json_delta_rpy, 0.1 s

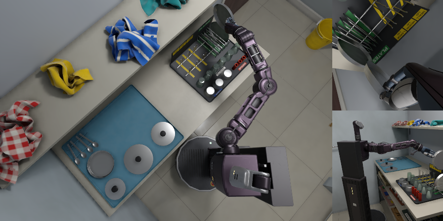R -34 -824 319, -38 -89 -25, 82 -20 -53, 0, tips 14 37 103, 18 46 106, 2 45 105, -11 47 102, -23 51 92. Base. Camera 360 -102 1290, -1 -21 -98, -100 1 0

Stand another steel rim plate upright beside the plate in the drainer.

{"arm": {"position": {"x": 2.8, "y": 2.6, "z": -4.1}, "rotation": {"roll": -0.1, "pitch": -0.2, "yaw": 0.0}}}
